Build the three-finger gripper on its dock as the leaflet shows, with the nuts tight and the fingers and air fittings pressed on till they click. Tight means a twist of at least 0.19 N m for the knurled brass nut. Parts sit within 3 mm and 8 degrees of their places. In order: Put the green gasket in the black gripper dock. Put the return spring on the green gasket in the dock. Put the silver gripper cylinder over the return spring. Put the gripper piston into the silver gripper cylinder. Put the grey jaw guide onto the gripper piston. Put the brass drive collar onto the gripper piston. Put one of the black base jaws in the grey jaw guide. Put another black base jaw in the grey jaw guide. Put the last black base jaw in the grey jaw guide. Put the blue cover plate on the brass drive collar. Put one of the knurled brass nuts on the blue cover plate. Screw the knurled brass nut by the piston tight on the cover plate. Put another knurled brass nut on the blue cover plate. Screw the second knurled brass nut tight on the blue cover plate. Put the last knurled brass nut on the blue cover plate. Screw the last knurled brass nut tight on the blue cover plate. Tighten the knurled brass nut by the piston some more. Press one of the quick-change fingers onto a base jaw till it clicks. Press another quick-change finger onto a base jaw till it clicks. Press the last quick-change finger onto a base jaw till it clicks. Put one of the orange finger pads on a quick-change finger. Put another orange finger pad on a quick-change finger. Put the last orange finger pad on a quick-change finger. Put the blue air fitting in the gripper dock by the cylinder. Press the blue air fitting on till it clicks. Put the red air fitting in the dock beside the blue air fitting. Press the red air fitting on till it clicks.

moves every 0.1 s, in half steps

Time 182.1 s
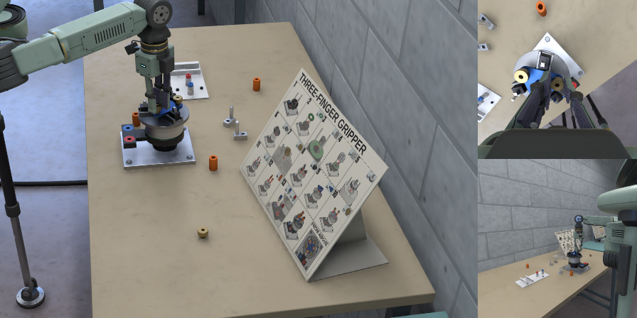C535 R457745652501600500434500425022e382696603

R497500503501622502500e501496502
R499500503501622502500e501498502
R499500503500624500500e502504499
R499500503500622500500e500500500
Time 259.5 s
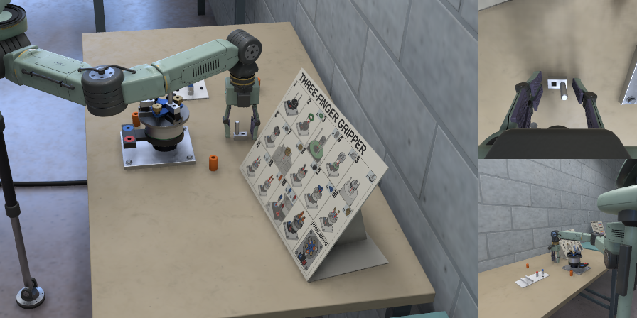C535 R509778674500600500401500489055e431723628

hold
hold
R500498500500500500471
hold
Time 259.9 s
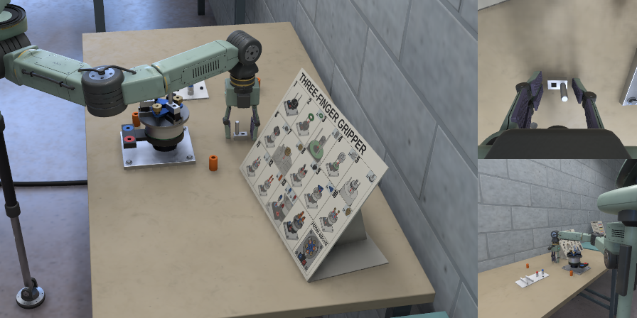C535 R509778674500600500401500489051e431724628

R500500500
hold
hold
hold
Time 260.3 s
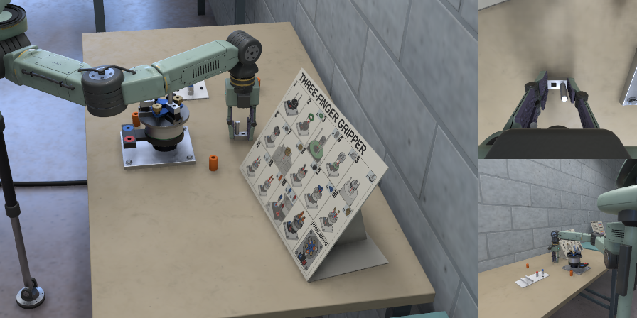C535 R509778674500600500401500489034e431724628

hold
hold
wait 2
R500480500500498500500
R500460500500494500500
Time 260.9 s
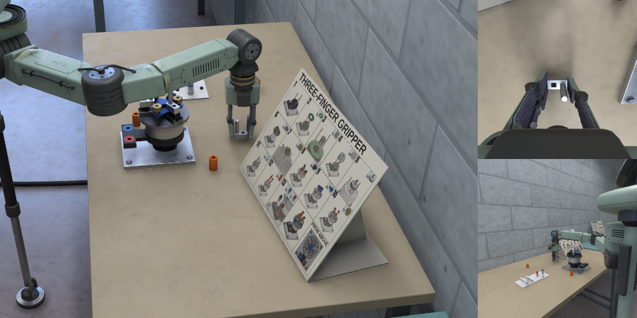C535 R509776674500600500401500488034e431723628

R500438500500484500500
R498426501498474501500
R498416501498466501500
R496412500500462500500
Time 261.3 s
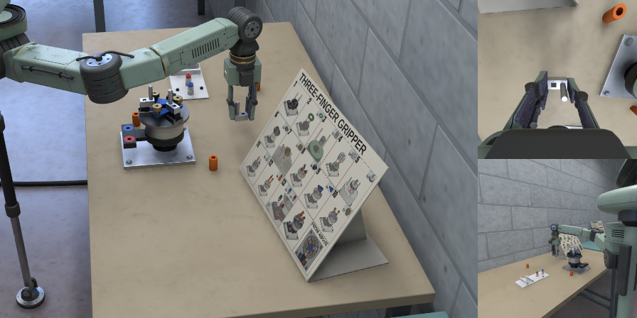C535 R509761674500600500405500469034e431716630

R488410498500460500500
R475414498500460500500e484450498
R455428497500462500500e469446483
R437444494500462500500e457458466
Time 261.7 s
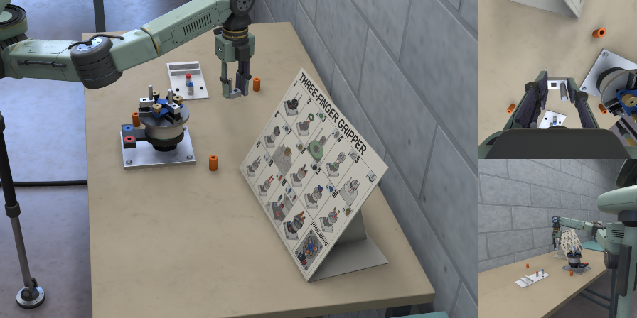C535 R502744673501600500417501444034e428706629

R421460493501460502500
R414474493501462502500
R412480492501462502500
R412480492499462503500
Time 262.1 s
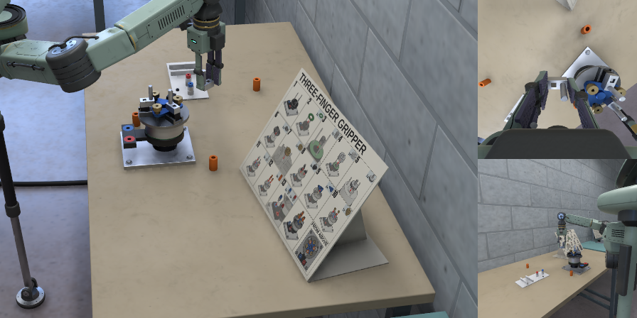C535 R485738672501600500436501423034e417702619

R412480492499460503500e444486461
R411482495501462502500e437474464
R421488494501466502500e444482470
R434496493501472502500
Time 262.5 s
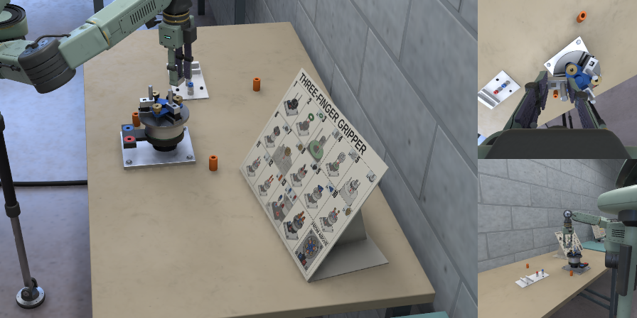C535 R468735670501600500458500409034e405699612

R459510496502478504500
R478520499502486504500
R492520501501492502500
R498512501500496500500
